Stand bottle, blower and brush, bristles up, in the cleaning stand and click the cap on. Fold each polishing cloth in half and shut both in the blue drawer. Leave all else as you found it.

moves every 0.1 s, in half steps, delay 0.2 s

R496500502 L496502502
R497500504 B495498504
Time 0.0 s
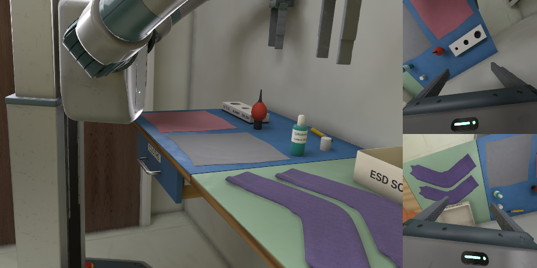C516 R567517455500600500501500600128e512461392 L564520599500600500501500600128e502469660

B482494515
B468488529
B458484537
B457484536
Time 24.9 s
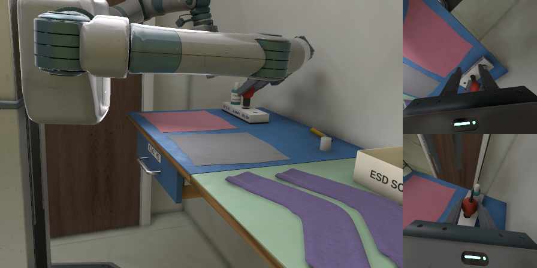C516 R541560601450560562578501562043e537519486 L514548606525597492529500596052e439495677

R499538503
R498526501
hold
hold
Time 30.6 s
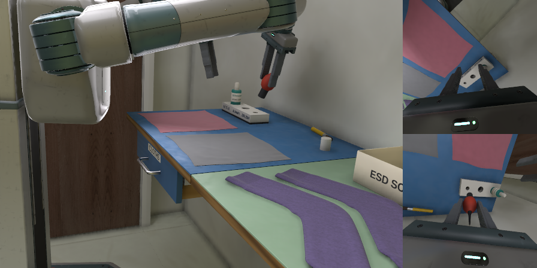C516 R557547579491594533462466586043e535490482 L514548606525597492529500596052e439495677

R460500552496440460500
R470510539497462475500
R475520532499482487500
R482520524
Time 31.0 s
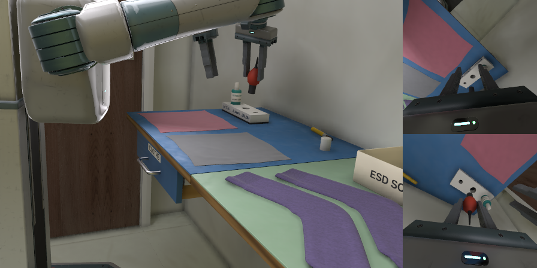C516 R546545592508595529418490556043e530485493 L514548606525597492529500596052e439495677

hold
hold
hold
hold
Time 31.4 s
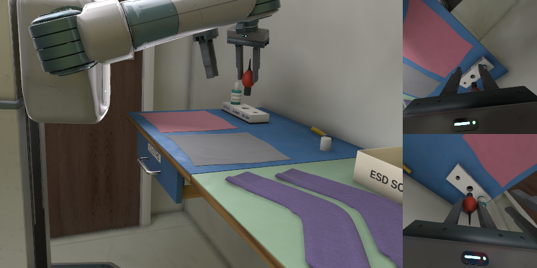C516 R543548596511595529413495549043e529486496 L514548606525597492529500596052e439495677

R498522501
R498544501
R498564501
R499566503
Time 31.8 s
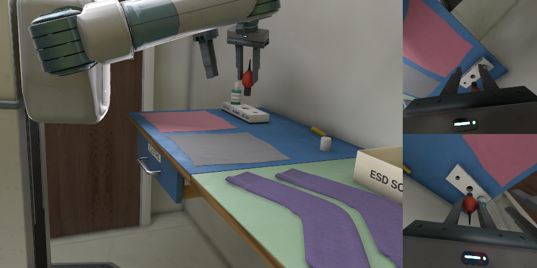C516 R543549596511595529413495549043e529486496 L514548606525597492529500596052e439495677

R499560503
R499552503
R499544503
R498538501
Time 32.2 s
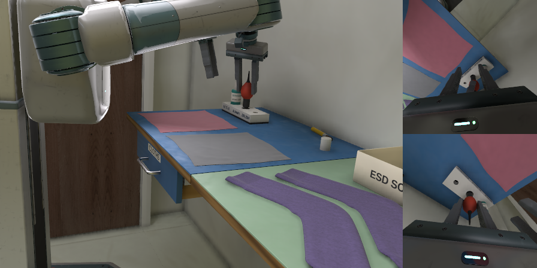C516 R543559596511595529413495550043e531492496 L514548606525597492529500596052e439495677

R498526501
hold
R499506503
hold
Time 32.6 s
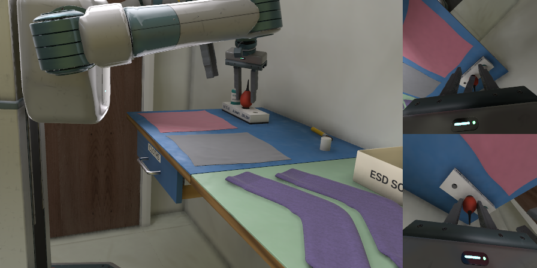C516 R543566596511595529413495550043e532496496 L514548606525597492529500596052e439495677

hold
R499502503500500500500
hold
hold
hold
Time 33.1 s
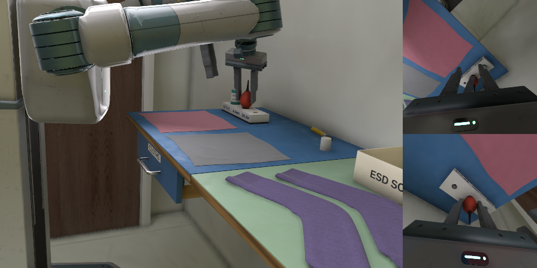C516 R543566596511595529413495550043e532496496 L514548606525597492529500596052e439495677

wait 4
R499502503500500500519
hold
hold
hold
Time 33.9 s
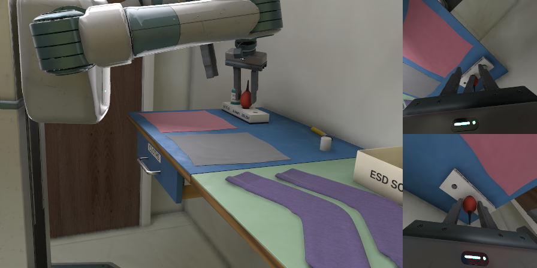C516 R543566596511595529413495550061e532496495 L514548606525597492529500596052e439495677

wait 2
R497478499
R496450495
R497412488499500498500
R497394479498502501500
R509406467501518513500
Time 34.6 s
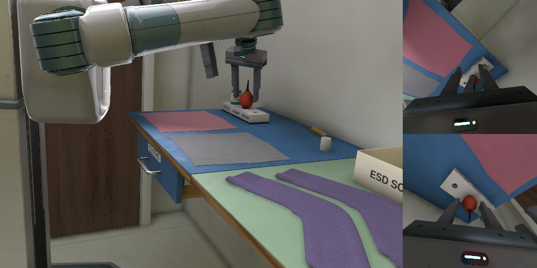C516 R543563596511595530413495550062e532494495 L514548606525597492529500596052e439495677

R525438455503536525500
R545478441507558539500
R555506434509570547500
R562522429511578552500
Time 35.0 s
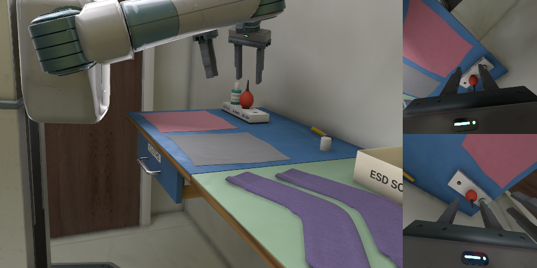C516 R544547590509595529418490557062e532486490 L514548606525596492529500596052e439495677

R563526428512578554500
R564528430512578554500e531546388
R567526431509578553472e524546391
R567526431509580553500e520546391
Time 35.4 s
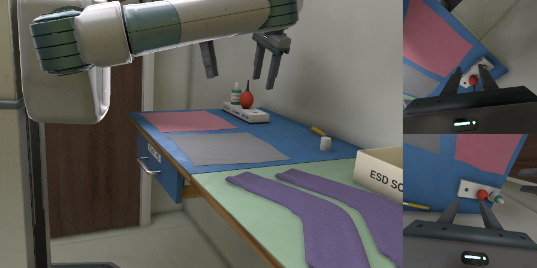C516 R555548578494594534456467584062e537492477 L514548606525597492529500596052e439495677

R569526430509580553500
R569524430511580552500
R571524429511578552500
R571524431511578552500
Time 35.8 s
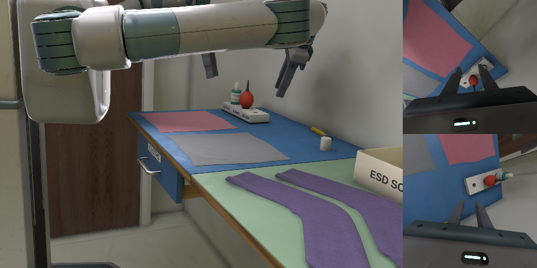C516 R566553566484588546512456589034e541499462 L514548606525597492529500596052e439495677

R573524430509580553500
R573524430509580553500
R573522430511580552500e490534403
R568522437511580552500
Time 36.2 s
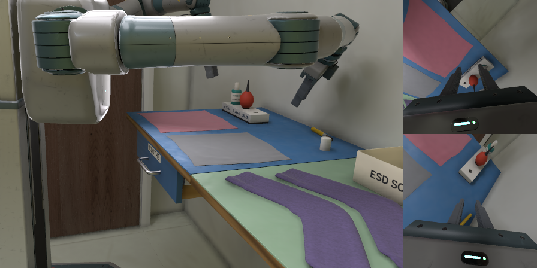C516 R579557554482579559563463568034e542507448 L514548606525597492529500596052e439495677

R560520445511578552500
R551518458510564544500
R542524467506548532500
R531536481504528518500
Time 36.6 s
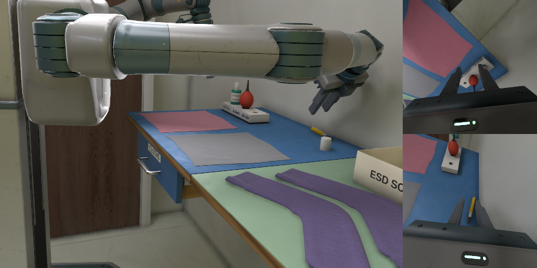C516 R591560543490570571595486528034e540512436 L514548606525597492529500596052e439496677

R523544492
R511536499
R504520503
hold
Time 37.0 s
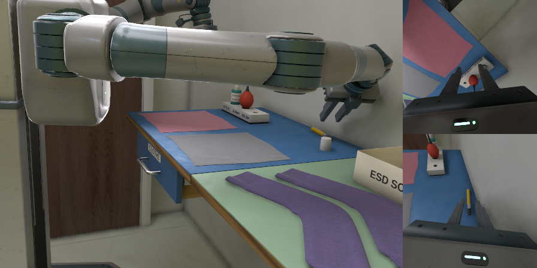C516 R598565538495566575600500506034e540516432 L514548606525597492529500596052e438496677

hold
hold
hold
R494522511
R490542520497502499500
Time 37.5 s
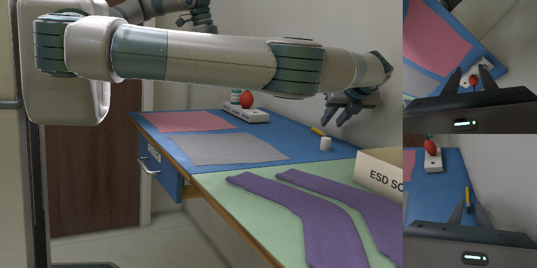C516 R599568538496566575600500506034e540517432 L514548606525597492529500596052e439496677

R489560527
R490558527
R493542519
R496522511
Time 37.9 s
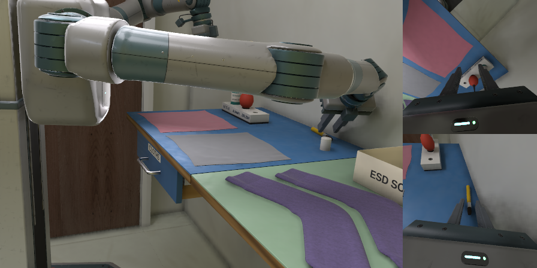C516 R598575541496567574600500505034e540520434 L514548606525597492529500596052e439496677

hold
R497502504500500500473
hold
hold
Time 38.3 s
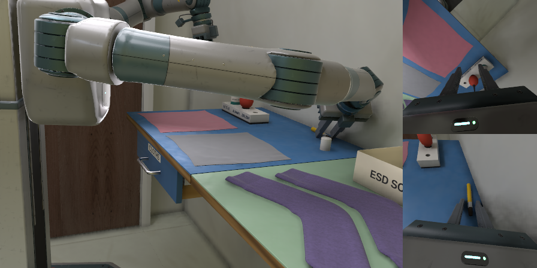C516 R597578543496567574600500505033e540523435 L514548606525597492529500596052e439496677

hold
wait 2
R497478504
R493450508
R480412518
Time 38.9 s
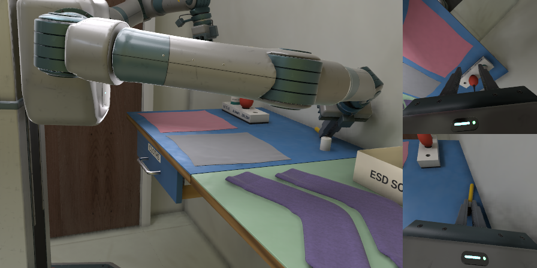C516 R597578543496567574600500505012e540523435 L514548606525597492529500596052e439496677

R464396528498496496500
R455412532490478478500
R454440533480458458500e501438511
R451466536473442442500e499436521
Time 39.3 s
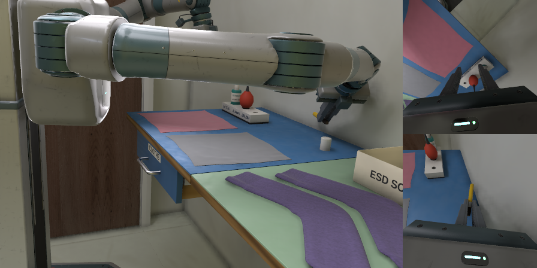C516 R594564545497568574600498506012e540515435 L514548606525597492529500596052e439496677

R446474541470438437500
R439476544469436435500
R436474548469436435500
R435474550469436435500
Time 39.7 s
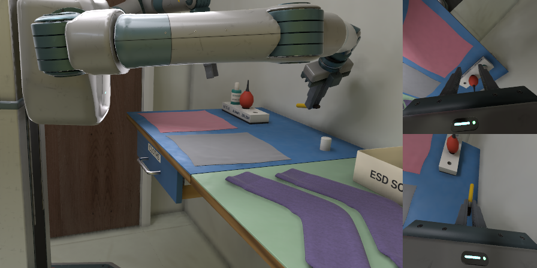C516 R585558551499579562587470539012e541503440 L514548606525597492529500596052e439496677

R436474552468436436500
R438472551468438436500
R438472551469438435500
R439470553470436437500
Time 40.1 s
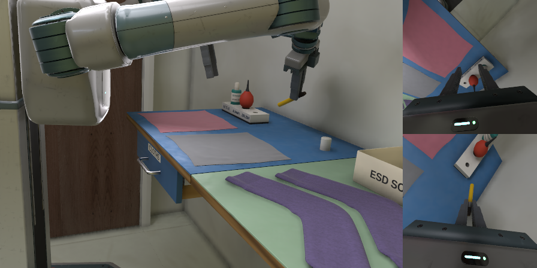C516 R575553560511587548549453573012e539491450 L514548606525597492529500596052e439496677

R439470553470436437500e473426537
R440468555470436437500
R440468557469436435500
R442470556469436435500
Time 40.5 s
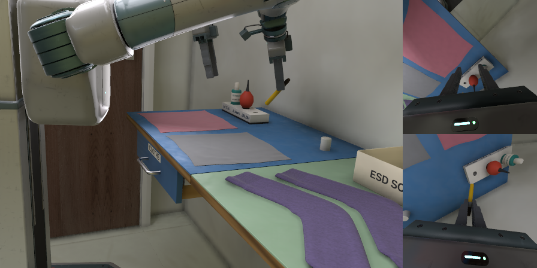C516 R565548568528587540500459591012e535478461 L514548606525597492529500596052e439496677

R447472552470438437500
R459478539474446444500
R468484531478454453500
R473500526486472471500
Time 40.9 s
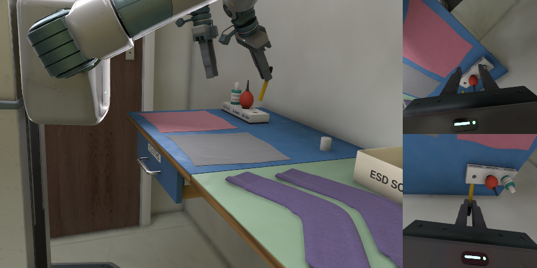C516 R555542577546580539453484587012e528467472 L514548606525597492529500596052e439495677

R474510525493486486500
R480514518
R490508511
R495504504
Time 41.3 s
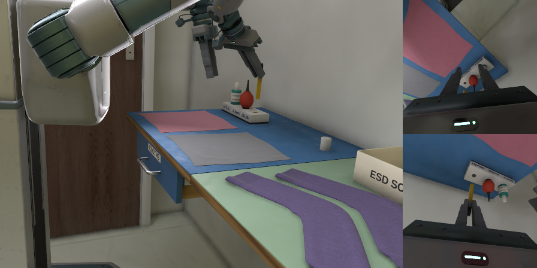C516 R550542581553574541438500579012e525462478 L514548606525597492529500596052e439495677

hold
hold
R498520501
R498540501e513514476
R497556499
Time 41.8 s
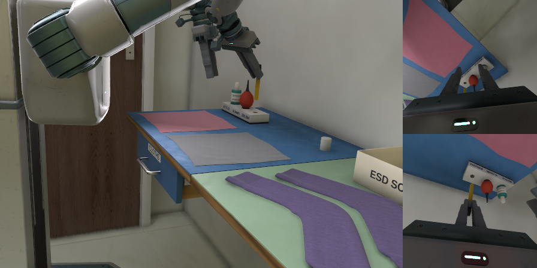C516 R550543582553574541438500579012e525463480 L514548606525597492529500596052e439495677

R499554498
R497538499
R498520501
R498516501
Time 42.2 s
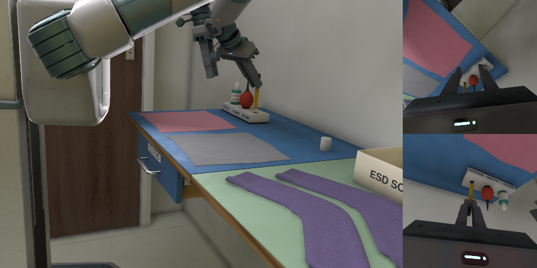C516 R550551581553574541438500579012e526466481 L514548606525597492529500596052e439496677

R499520503
R499528503
R499532503
R499532503
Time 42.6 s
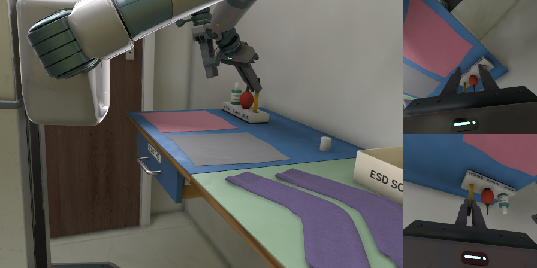C516 R549554581553574541438500579012e527469482 L514548606525597492529500596052e439496677

R499528503
R498518501
hold
hold
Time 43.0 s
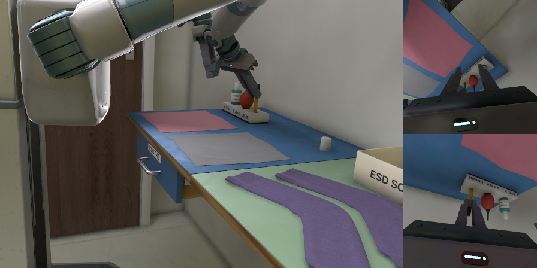C516 R550559581553574541438500579012e529472483 L514548606525597492529500596052e439496677

hold
R499502503500500500520
hold
hold
hold
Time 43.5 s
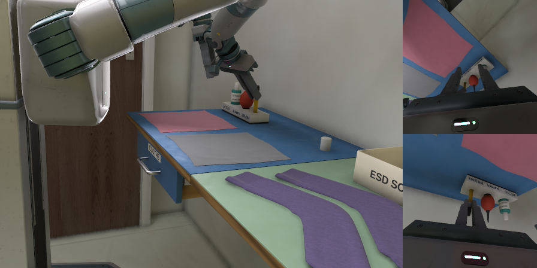C516 R550560581553574541438500579012e529473483 L514548606525597492529500596052e439496677

hold
hold
hold
hold
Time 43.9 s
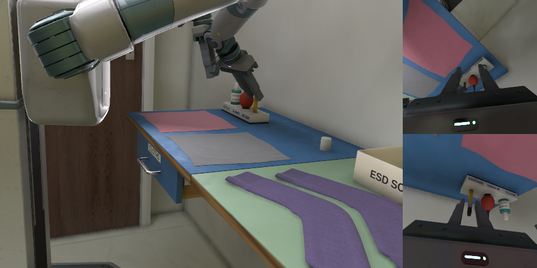C516 R550560581553574541438500579032e529473483 L514548606525597492529500596052e439496677

hold
hold
hold
hold
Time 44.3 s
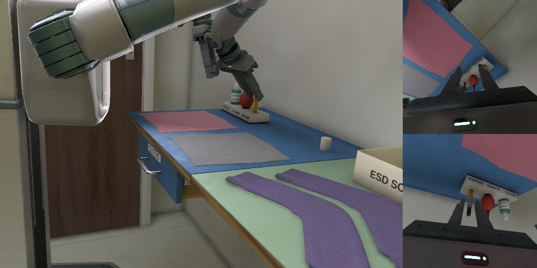C516 R550560581553574541438500579032e529473483 L514548606525597492529500596052e439496677

hold
hold
hold
hold
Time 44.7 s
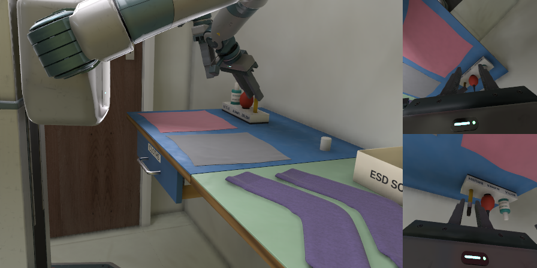C516 R550560581553574541438500579032e529473483 L514548606525597492529500596052e439496677

hold
hold
hold
hold
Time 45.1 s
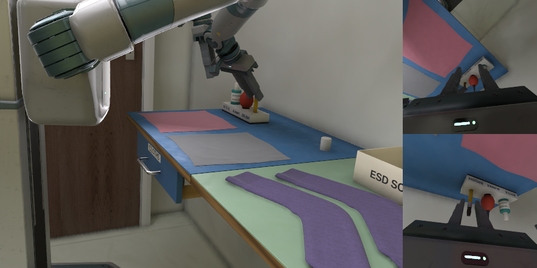C516 R550560581553574541438500579032e529473483 L514548606525597492529500596052e439496677

R489478494
R477452484
R467426463
R462418438e481424407
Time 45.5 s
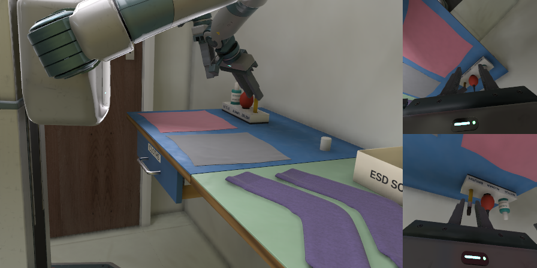C516 R549558581553574541438500579032e529472482 L514548606525597492529500596052e439496677

R465440406494502507500
R472468380490506516500 L502502499500498500503
R481494365486508522500 L515506484500494500500
R485504359487510524500e494480350 L531508463500488500500
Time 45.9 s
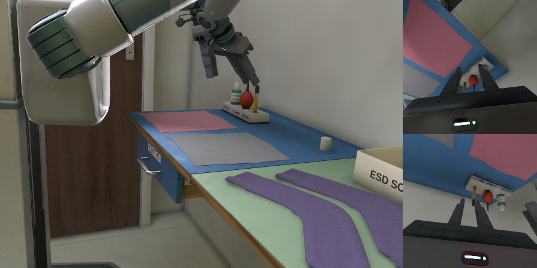C516 R543546569552575540439500579032e525461473 L514548606525596492529500596052e439496677

R485508359486508522500e489486346 L552512436500480500500
R484508357488508521500e484492344 L566514416500472500500
R484508357488508521500e481502341 L576516402500468500500
R486508357488508521500e475508339 L580518398500466500500
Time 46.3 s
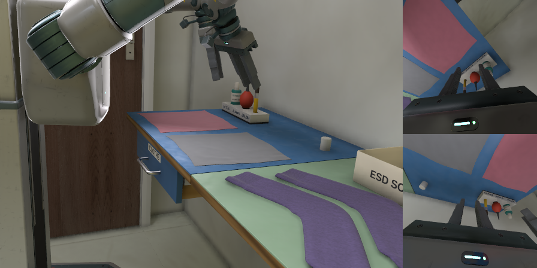C516 R541546545543584532443498582032e524456453 L520549599525597495521500598055e447491674

R484508357486508522500e470516342 L580518398499466498500
R484508357486508522500e462520343 L581518400499468498500
R482506358485508520500 L578516399499468498500
R483506360487508519500 L578516399499468498500
